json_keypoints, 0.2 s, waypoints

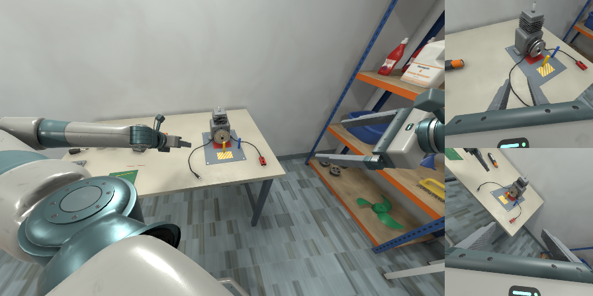R 580 21 375, 37 67 -64, 91 -13 39, 128. L 440 568 152, 71 16 -69, 37 -91 18, 46. Camera 118 56 646, 57 47 -67, 64 -77 0
{"right": {"points": [535.2, -60.0, 451.8, 512.5, 30.0, 345.7, 647.1, 11.2, 404.1]}, "left": {"points": [355.0, 549.4, 235.3, 452.1, 538.0, 158.3, 427.4, 598.0, 146.5]}}

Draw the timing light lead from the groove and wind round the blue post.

{"right": {"points": [535.1, -60.2, 451.6, 512.5, 29.9, 345.6, 647.1, 11.1, 404.1]}, "left": {"points": [364.5, 540.7, 176.4, 458.1, 542.5, 94.3, 428.2, 601.0, 88.1]}}
